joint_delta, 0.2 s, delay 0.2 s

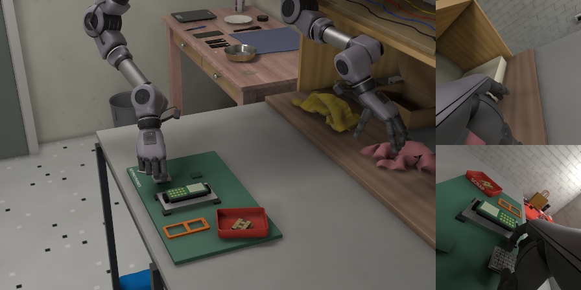R joints -35 21 94 -22 -32 66, 253 -441 34, 3 -2 -100, 84 -55 4, 17, tips 15 24 108, 23 67 110, 5 44 71, -11 40 63, -27 38 57. L joints 33 -17 52 153 52 -157, 642 -1 140, 1 -1 -100, -99 -14 -1, 96, tips 15 12 123, 26 -105 124, 5 -106 125, -16 -106 122, -40 -102 103. Torso joints 791. Base. Camera 1384 -1250 890, -65 59 -48, 68 74 -1

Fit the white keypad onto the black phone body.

R552546557618417401485t501506499i500493498m500500496r500500496l500500497 B500500500
